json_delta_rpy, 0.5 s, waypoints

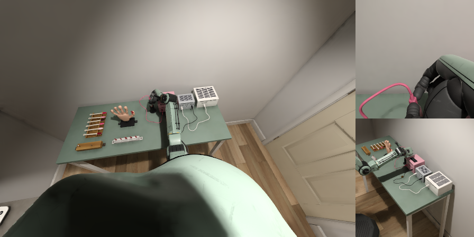R 585 507 134, -28 65 -70, 91 41 1, 1, tips 25 42 128, 25 68 130, 8 55 76, -14 52 67. Base. Head 25 56. Camera 93 29 834, 51 24 -83, 43 -90 0

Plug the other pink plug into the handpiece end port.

{"arm": {"position": {"x": -0.8, "y": 0.8, "z": -0.1}, "rotation": {"roll": -0.3, "pitch": 0.4, "yaw": 0.1}, "thumb": {"thumb_x": 1.5, "thumb_y": 21.0, "thumb_z": -10.8}, "index": {"index_x": 3.0, "index_y": -18.9, "index_z": -12.6}, "middle": {"middle_x": 0.0, "middle_y": 0.0, "middle_z": 0.1}, "ring": {"ring_x": 0.0, "ring_y": 0.1, "ring_z": 0.0}}}
